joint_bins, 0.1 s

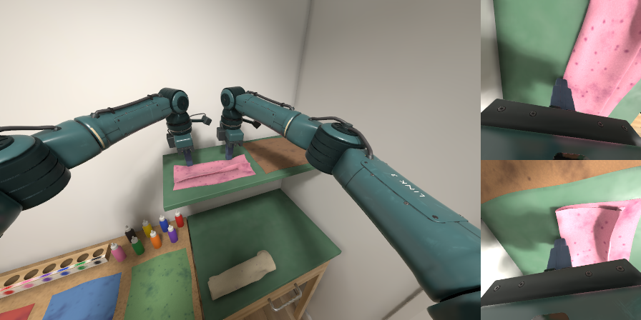R joints 97 9 -81 43 88 -93 -66, 636 -85 1177, 13 9 -99, -97 -18 -14, 0. L joints 100 6 -89 47 92 -91 -40, 620 55 1178, 14 -3 -99, -98 -16 -13, 0. Torso joints 509. Base. Head -12 30. Camera 118 -19 1462, 85 -18 -50, -21 -98 0

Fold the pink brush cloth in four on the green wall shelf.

128 127 128 127 128 128 128 1 128 128 128 127 128 128 128 0 128 128 128 128 128 128
